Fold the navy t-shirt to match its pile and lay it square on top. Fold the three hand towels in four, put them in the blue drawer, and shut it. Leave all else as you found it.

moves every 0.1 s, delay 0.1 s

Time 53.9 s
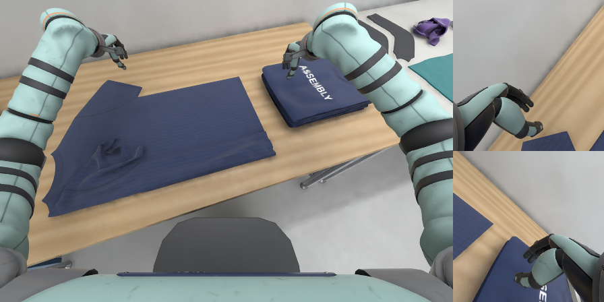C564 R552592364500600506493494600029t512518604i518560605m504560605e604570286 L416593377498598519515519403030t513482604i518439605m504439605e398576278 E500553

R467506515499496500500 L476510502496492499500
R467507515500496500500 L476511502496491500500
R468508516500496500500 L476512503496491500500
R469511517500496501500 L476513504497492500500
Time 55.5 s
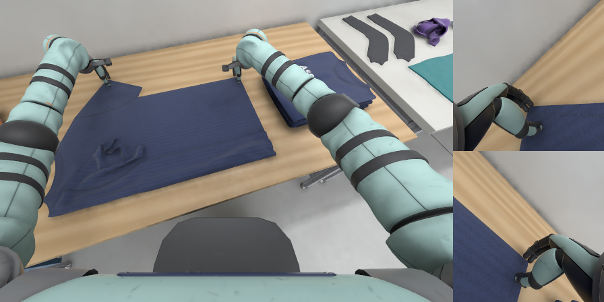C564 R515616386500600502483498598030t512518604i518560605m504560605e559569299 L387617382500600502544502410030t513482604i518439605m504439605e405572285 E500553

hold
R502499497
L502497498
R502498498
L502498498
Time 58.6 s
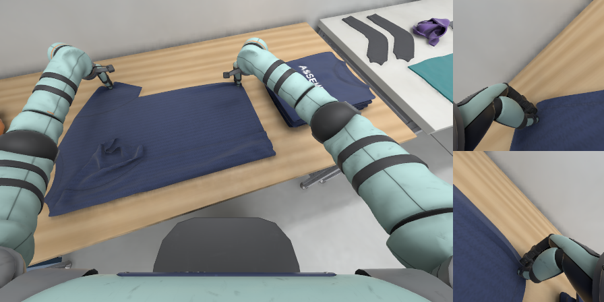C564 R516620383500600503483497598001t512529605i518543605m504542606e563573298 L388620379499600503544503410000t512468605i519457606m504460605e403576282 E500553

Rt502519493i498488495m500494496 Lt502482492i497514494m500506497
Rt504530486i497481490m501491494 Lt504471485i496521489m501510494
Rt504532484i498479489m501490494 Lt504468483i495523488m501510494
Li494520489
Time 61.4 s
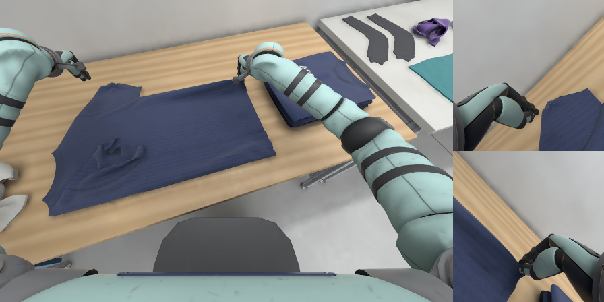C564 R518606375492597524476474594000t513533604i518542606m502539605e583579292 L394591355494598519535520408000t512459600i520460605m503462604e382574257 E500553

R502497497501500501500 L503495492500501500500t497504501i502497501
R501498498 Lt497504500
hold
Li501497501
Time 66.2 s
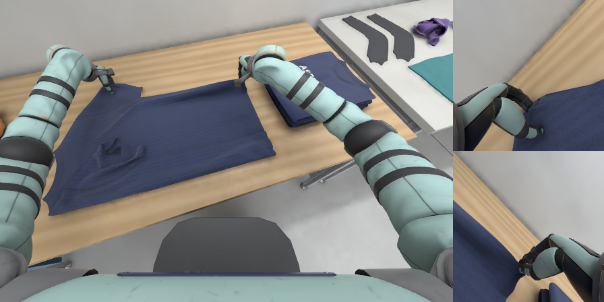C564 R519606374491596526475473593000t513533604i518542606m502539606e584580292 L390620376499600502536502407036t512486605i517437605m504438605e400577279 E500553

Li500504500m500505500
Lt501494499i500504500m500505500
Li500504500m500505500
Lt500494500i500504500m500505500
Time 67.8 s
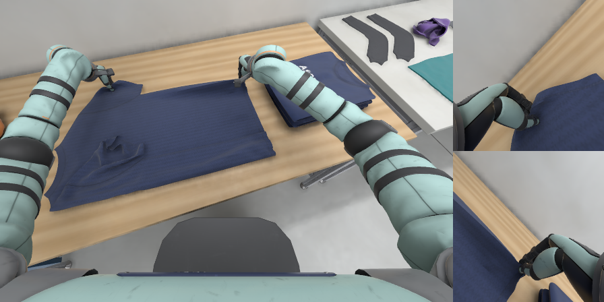C564 R519606374491596526476473593000t513533604i518542606m502539606e584580292 L390620377499600503536503407001t512471605i517455606m504459606e400577279 E500553

hold
Lt502485495i499506497m500505497
Lt503473490i499512494m501509495
Lt505464483i498518490m501512493
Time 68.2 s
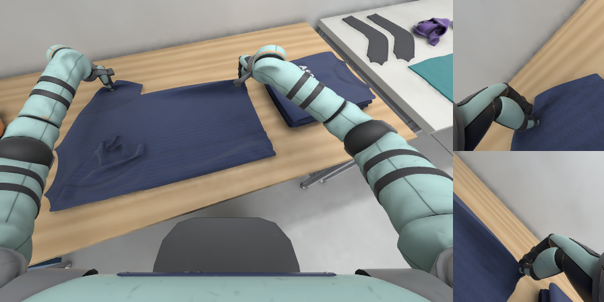C564 R519606374491596526475473593000t513533604i518542606m502539606e584580292 L390620377499600503536503407000t512472605i517459605m503460606e400577279 E500553

Li499518490
Lt506464482i500519489
hold
hold
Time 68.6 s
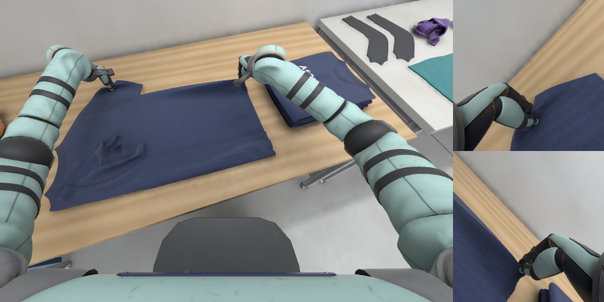C564 R519606374491596526476473593000t513533604i518542606m502539606e584580292 L390620377499600503536503407000t512470605i518459605m504460606e400577279 E500553

Li498519490
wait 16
L501496498
L501491496501500501500
L501488496502500501500
L501486496502500500500
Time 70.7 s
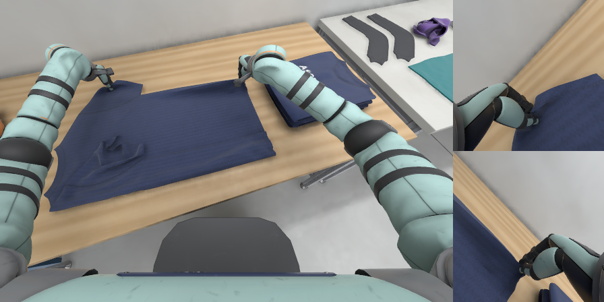C564 R519606374491596526475473593000t513533604i518542606m502539606e584580291 L390618376499600503536503407000t512470605i518459605m504460606e400577278 E500553

L501486496502500500500
L501488496502500501500
L502492497
hold
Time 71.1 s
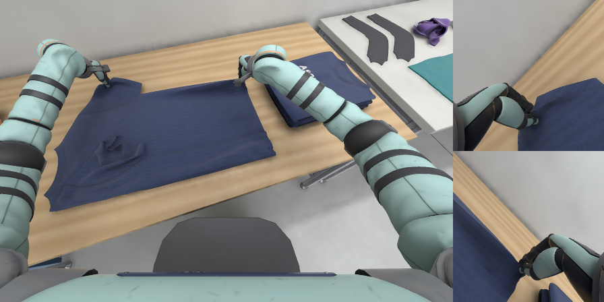C564 R519606374491596526475473593000t513533604i518542606m502539606e584580291 L391614375498600506536507407000t512470605i518459605m504460606e397577276 E500553

hold
hold
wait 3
L501494496501500500500
L502488494
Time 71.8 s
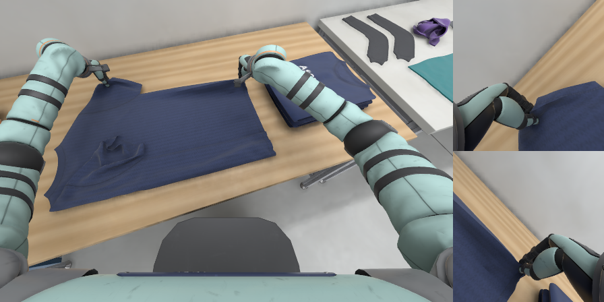C564 R519606374491596526475473593000t513533604i518542606m502539606e584580291 L391613375498600506536507407000t512470605i518459605m504460606e397577276 E500553

R501498498501500500500 L503483491502501501500
R501498497 L504480487503501501500
R501498497 L504479485503501501500
R502498497501500500500 L504479485502501501500
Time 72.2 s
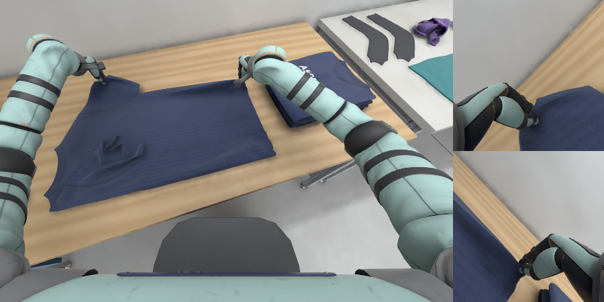C564 R519606373491596527475472593000t513533604i518542606m502539606e584580291 L392607371497599510535510407000t512470605i518459605m504460606e393577272 E500553

R502498497 L505480485502500501500
R502498497501500501500 L506481484502501501500
R502498497502499501500 L505482483502501500500
R502498496 L505483482502501500500
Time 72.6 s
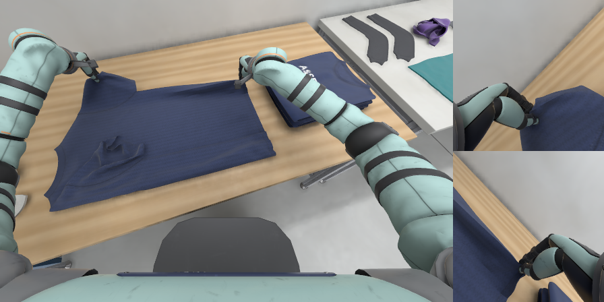C564 R519606373491596528475471592000t513533604i518542606m502539606e585581291 L393599365495599514534514407000t512470605i518459605m504460606e388576266 E500553

R502498496502500500500 L505483481502501501500
R502497496502500501500 L506484481502501501500
R502497495502499501500 L507486480502502501500e490493486
R502498495502499500500 L507487479502502501500
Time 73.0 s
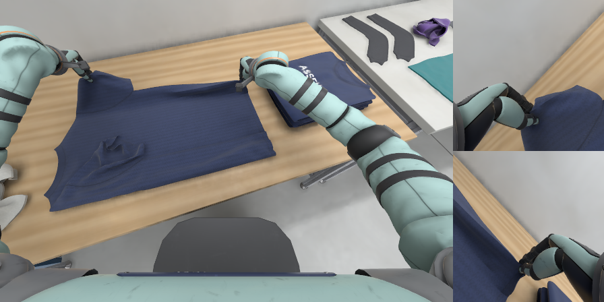C564 R520605372490595530475468591000t513533604i518542606m502539606e587582289 L395592357494598517532518407000t512470605i518459605m504460606e384575260 E500553

R502498495502499500500 L507489478502501501500
R502498494503499501500 L507491478502500500500
R503498494504499501500 L507492478502500500500
R503497493504499501500 L507492477503500501500
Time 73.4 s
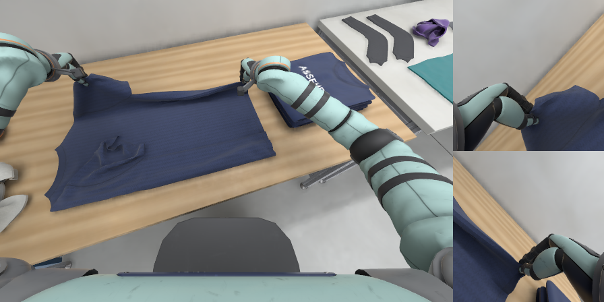C564 R520605370489594534474465590000t513533604i518542606m502539606e589583288 L398588349493598521530522407000t512470605i518459605m504460606e379572252 E500553

R503498492503498501500 L507493477503500501500
R503498492503498501500 L507495477502500501500
R502498494503499500500 L506496481
R502499495502500500500 L504498487501500500500
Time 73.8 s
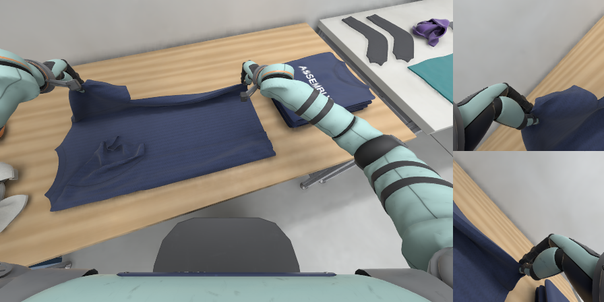C564 R521605367487591538472460587000t512533604i518542606m502539606e592585285 L401586339492596525530527408000t512470605i518459605m504460606e376571244 E500553

L502498493
hold
hold
hold
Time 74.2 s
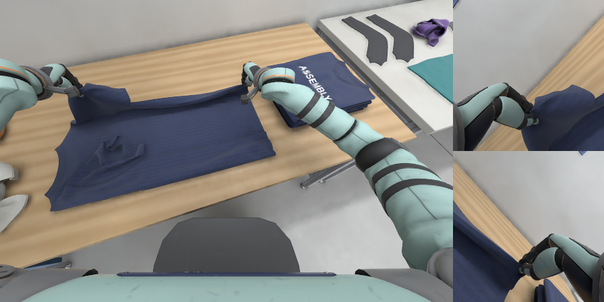C564 R521605367487591540472458586000t512533604i518542606m502539606e593586285 L402586336492596526530528409000t512470605i518459605m504460606e375571241 E500553

hold
R501498499
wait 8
R501499499 L501499499
R501500499e500495500 L501500499
Re499491498 Le503499500
Re496489495 Le505497498
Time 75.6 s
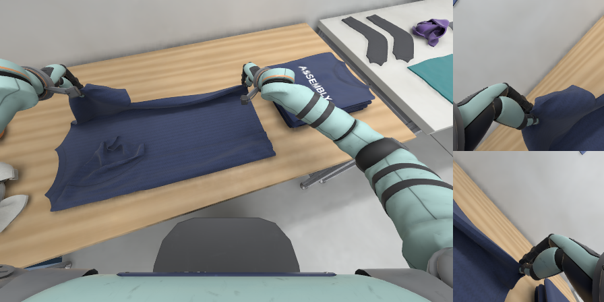C564 R521606367487591540472458586000t512533604i518542606m502539606e593586285 L402587336492596526530527409000t512470605i518459605m504460606e375571241 E500553

Re494488493 Le506496497
Re494485492 Le506494497
Re493484492 Le507494497
Re493484493 Le507493497
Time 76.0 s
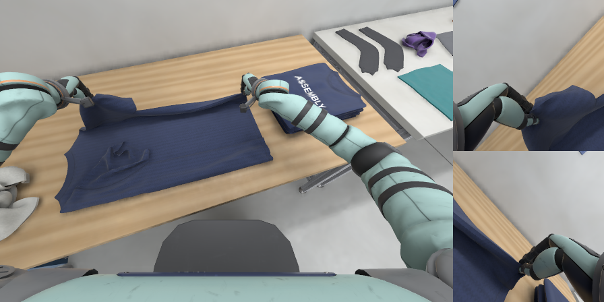C562 R521613371487591540472458586000t512533604i518542606m502539606e591588286 L402594340492596526530527409000t512470605i518459605m504460606e377577244 E500553

R501500499e493485493 L501499499e506493497
Re493487494 L501498499e506493497
R501498499e494489496 Le505494498
Re496492497 L501498499e504496499
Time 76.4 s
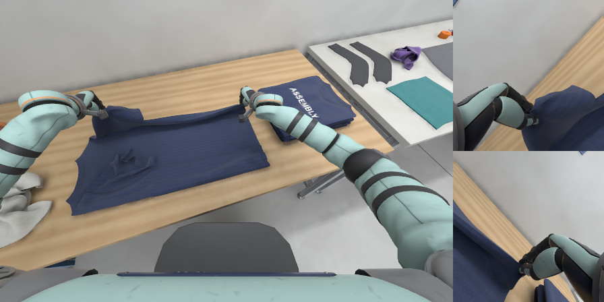C560 R521623376487591540472458586000t512533604i518542606m502539606e588591287 L402604345492596526530527409000t512470605i518459605m504460606e379582246 E500553

R501498499 Le502498500
hold
hold
hold
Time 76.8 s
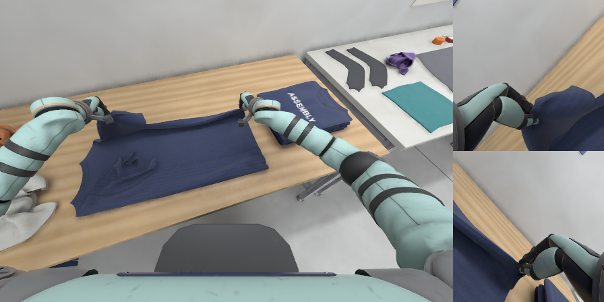C559 R521626377487591540472458586000t512533604i518542606m502539606e587592288 L402607346492596526530527409000t512470605i518459605m504460606e380584247 E500553

hold
L501497498
hold
hold
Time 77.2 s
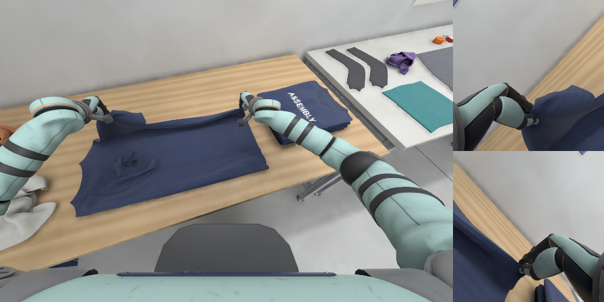C559 R521626377487591540472458586000t512533604i518542606m502539606e587592288 L402607346492596526530527409000t512470605i518459605m504460606e380584247 E500553

R502498498501500501500 L502498495501500501500
R502498496502500501500 L504499489
R502498493503499501500 L505501484502500501500
R503499492504499501500 L506503480503500501500
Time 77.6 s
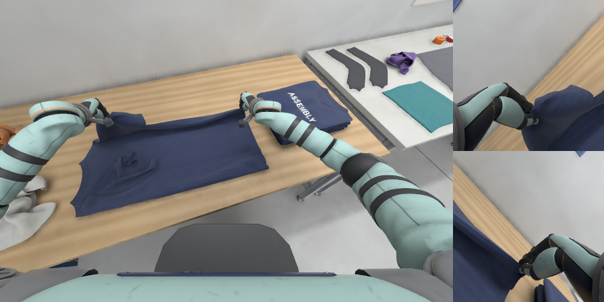C559 R521626376486590542472456586000t512533604i518542606m502539606e588593287 L403607343491596527530529409000t512470605i518459605m504460606e380585245 E500553

R504500492504500501500 L507504479504500501500
R504500492503500501500 L507505479504500502500
R503500493504500502500m502489493 L507507480504500502500
R503501493504500502500 L506507480503500501500
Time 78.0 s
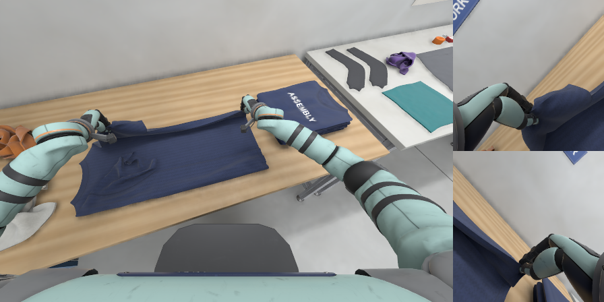C559 R523626373485587546473451583000t512534604i519542606m502539606e590596284 L405610335489594533529535411000t512470605i518458605m504460606e380587236 E500553

R503501492504500501500 L506508480503500501500
R503501492504500501500 L506510481504500501500
R502502492504500502500 L506511482504500501500
R502502493504500502500 L506512483503500502500
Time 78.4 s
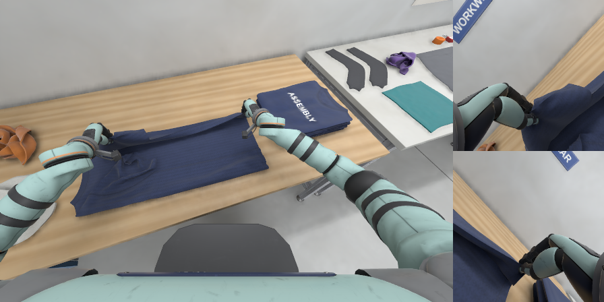C559 R523627370483584551474446580000t512534604i519542606m504540606e591600279 L408615327488592538528540413000t512470605i518458605m504460606e382591226 E500553

R503503493504500501500 L506513484503500502500e506507482
R503503493503500501500 L505513484503500501500e507506482
R503503494503500501500 L506514484503500501500e509507481
R503503493504500501500 L506514484504500501500e510507481
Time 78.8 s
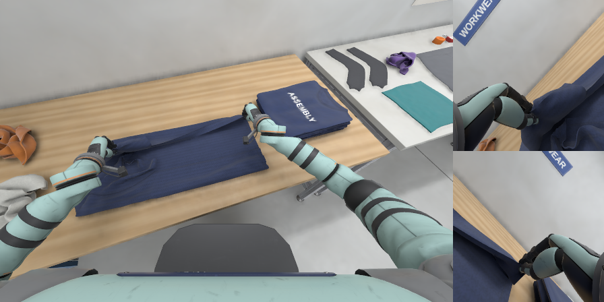C559 R524629368481581555475442577000t512534604i519542606m504540606e592604274 L410621320486589542527545415000t512470605i518458605m504460606e385595218 E500553

R503503493504500501500 L505514484504500501500
R503505493504500501500 L504514485503500501500
R502505493505500502500 L505514485503500501500
R502505494505500502500 L505514486503500501500
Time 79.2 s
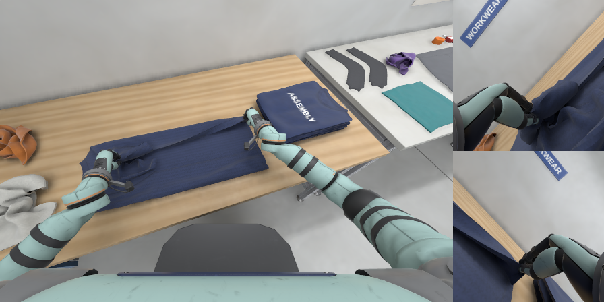C559 R525631366480577560476437573000t512534604i519542606m504540606e591608270 L412628314484587547527550417000t512470605i518458605m504460606e389598209 E500553

R502504495 L504512488503500501500
R502502496502500501500 L503508491502500501500
R501500497 L501504496
hold
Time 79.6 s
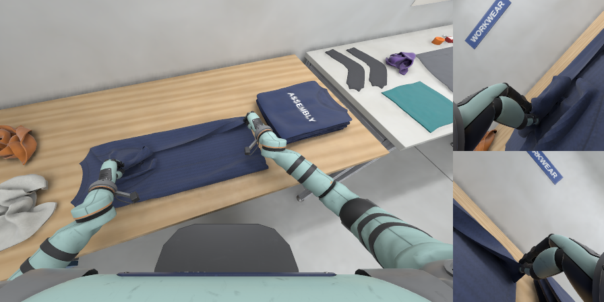C559 R526633364479574563477433571000t512534604i519542606m504540606e590611265 L413633310483585550526553419000t512470605i518458605m504460606e394600202 E500553

hold
L501498499
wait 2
R501499499 L500498499
L499498500
hold
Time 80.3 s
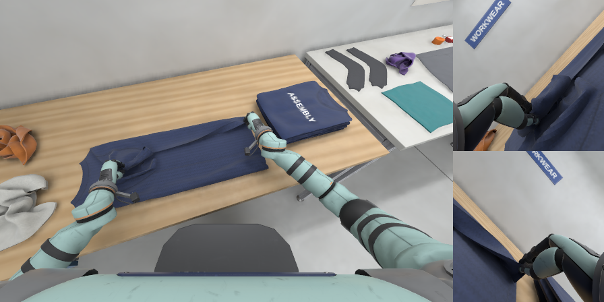C559 R526633364479574564477433570000t512534604i519542606m504540606e590612264 L413633310483585550526553419000t512470605i518458605m504460606e394600202 E500553

hold
hold
hold
R501500498501500500500 L502500494501500500500
R501502497502500500500 L503502489502500501500e504499490
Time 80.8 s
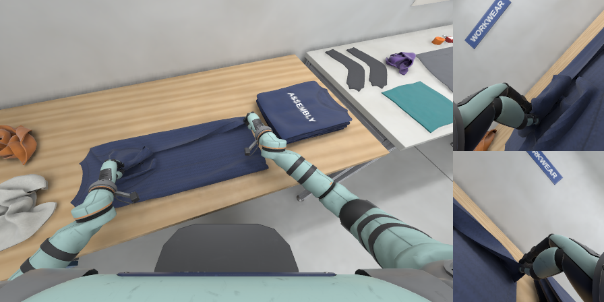C559 R526634364479574564477433570000t512534604i519542606m504540606e590612264 L413633310483585550526553419000t512470605i518458605m504460606e394600202 E500553

R501503497503500501500 L503502487503500501500e505499488
R501503497 L502501488
L501500493
R501499499501500500500 L501500498501500500500
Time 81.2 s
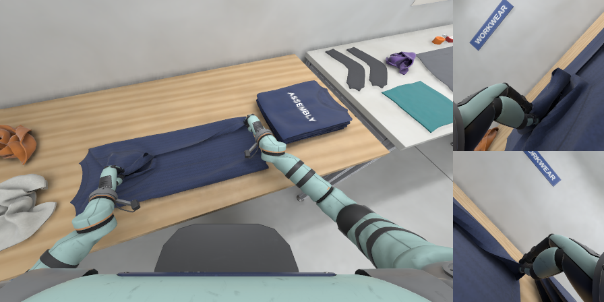C559 R526635363478572566477431569000t512534604i519542606m504540606e588614262 L413634305483583553525555421000t512470605i518458605m504460606e396599197 E500553

hold
hold
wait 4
Rt504526487i497480490m501491494 L500498499t504469485i498516491m501510494
Rt502511495i498494497m500503498 Lt502486494i500501498m500497498
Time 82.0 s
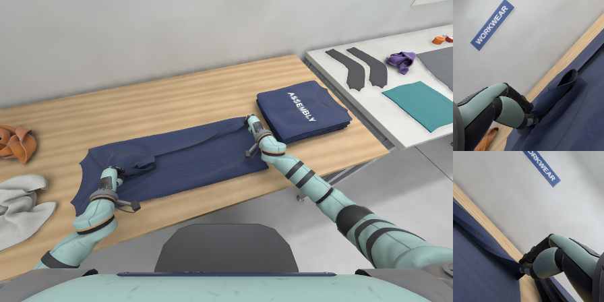C559 R526635363478572566477430568000t512534604i519542606m504540606e588614261 L414635305483583553526556421000t512470605i518458605m504460606e396599196 E500553

R501497499t501492500i499511500m500517501 L501498498t501505499i500487500m500487500
Rt501485500i500513499m501518500 Lt501513500i499484501m500481500
Rt501483500i500517499m501514499 Lt501517500i499482500m501482500
R500499499t500489500i500512499m501508499 Lt500511500i500489500m500489499
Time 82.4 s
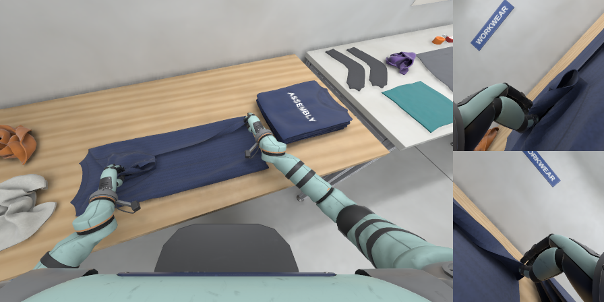C559 R526635363478572566477430568009t513529604i518549605m503552606e588614261 L414635305483583553526556421010t513472604i518449605m503449606e396599196 E500553

Rt500496500i500505500 Lt500504500i500496500m500496500
hold
Li500501500
Lm500501500
R501498499
R501497498 L501497499
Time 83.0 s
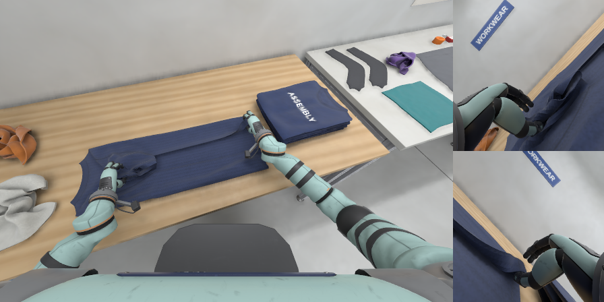C559 R526635363478572566477430568029t513518604i518560605m504560605e588614261 L414635305483583553526556421031t513482605i518439605m503439606e396599196 E500553

R501497497 L501497498
L501497497
R501497498
R502497497 L500497498
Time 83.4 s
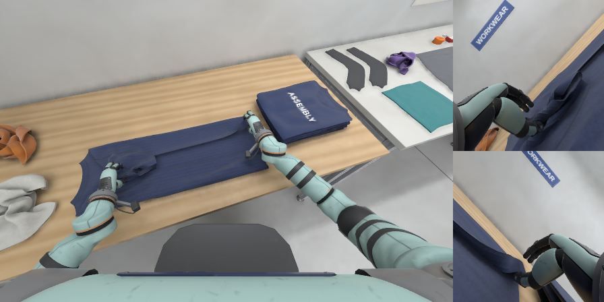C559 R526635362478572566477430568029t513518604i518560605m504560605e588614261 L414634304483583553526556421030t513482605i518439605m503439606e396599196 E500553

L501497498
R501498498 L501497498
hold
R501498499
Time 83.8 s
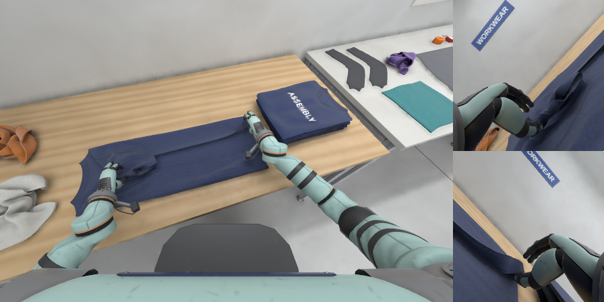C559 R526634362478572566477430568029t513518604i518560605m504560605e589614260 L414633304483583553526556421030t513482605i518439605m503439606e396599195 E500553

hold
hold
R502496494498500500500 L502497494498500500500
R504494488495500499500 L504496490494500499500
R506492483491500497500m500499500e523486506 L504494488491500497500
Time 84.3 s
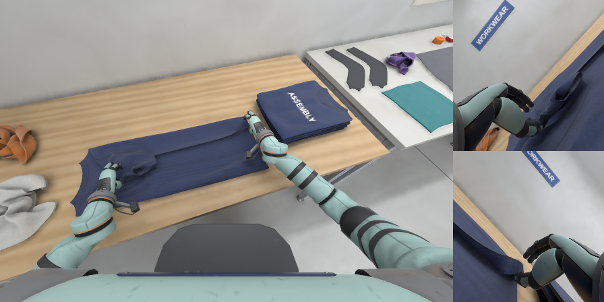C559 R527634361478573565477431569029t513518604i518560605m504560605e590614260 L414633303483584552526555420030t513482605i518439605m503439606e396598194 E500553

R507490481489500496500e525482509 L504491489489500496500
R507488483489500497500e521483508 L501489495488501497500
R507487486490500497500e517485507 L497487503488503497500
R508484490492500497500e516484508 L494485508488504497500
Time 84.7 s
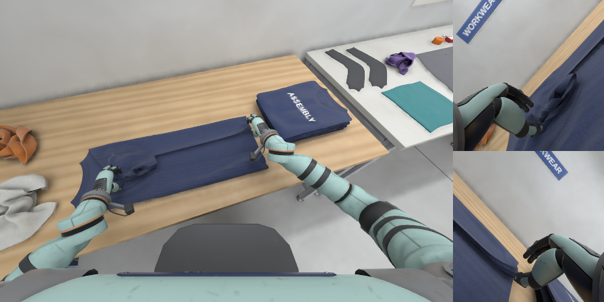C559 R530631353482582554475443578028t513519604i518560605m504559605e600608263 L415631299487591538527541413030t513482605i518439605m503440606e390593197 E500553

R511483492492500497500e516483509 L492483511488504497500
R513483492492500498500 L490482513488504498500
R514484491493500498500 L488482514489504498500
R517485490495499498500 L485482515492503498500
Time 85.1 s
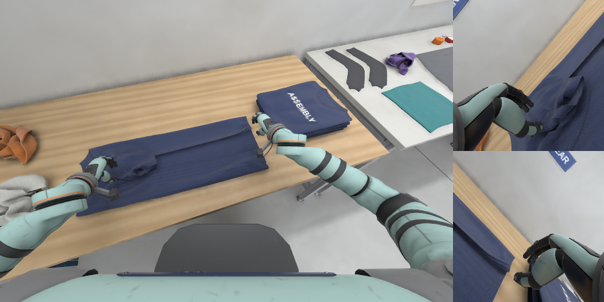C559 R534624349486589544473454585028t513519604i518560605m504559605e607601266 L412625303493597522523523405030t513482605i518439605m503440606e379583209 E500553

R520485489496499499500 L482483515496503499500
R521486489497500499500 L479484515497503500500
R521488490497500499500 L478485515498502500500
R521490492 L477487515498502499500
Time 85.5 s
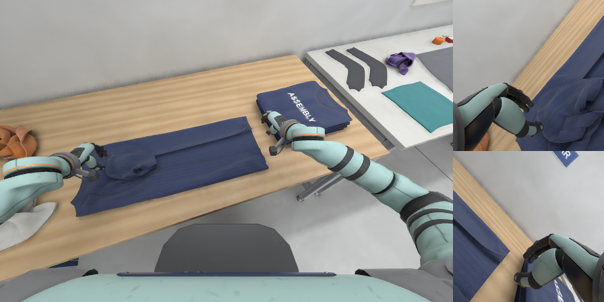C559 R542619344488592538471460587028t513519604i518560605m504559605e615594264 L404618310495599513519514403030t513482605i518439605m503440606e372570217 E500553

R521491492498500500500 L476489515498502499500
R522492492498501499500 L476489514498502500500
R521493493498500499500 L477489514498502500500
R517495494498500500500 L481492511499502500500
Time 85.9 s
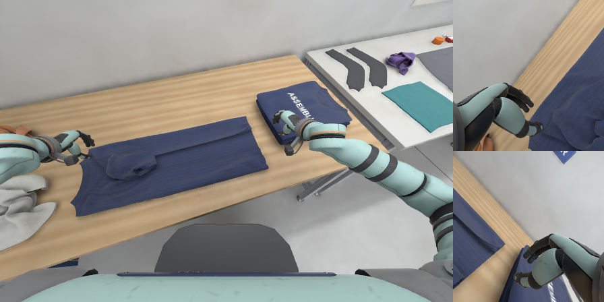C559 R552615341489593535471463588028t513519604i518560605m504559605e623587260 L393613317497599510516510402030t513482605i518439605m503440606e370560222 E500553

R512496495 L486494507
R506497497 L493496503
hold
hold
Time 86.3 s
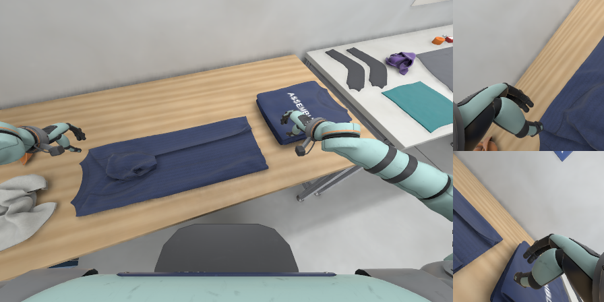C559 R557614339489594533471465589028t513519604i518560605m504559605e627582257 L387611321497600509514509401030t513482605i518439605m503440606e369556224 E500553

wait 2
B500499499
B499493489
B498483472
R504499499500500500500 B496473457
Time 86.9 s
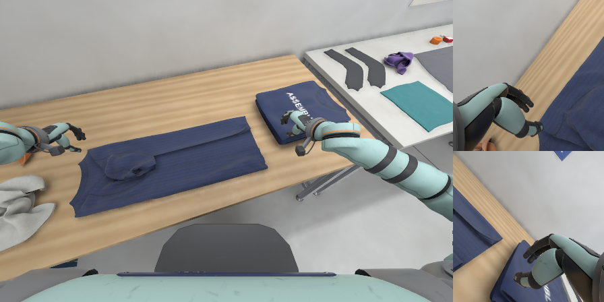C559 R557614339489594533471465589028t513519604i518560605m504559605e628582257 L387612321497600509514509401030t513482605i518439605m503440606e371556224 E500553

B494467448
B494467448
B496472456
B498482472
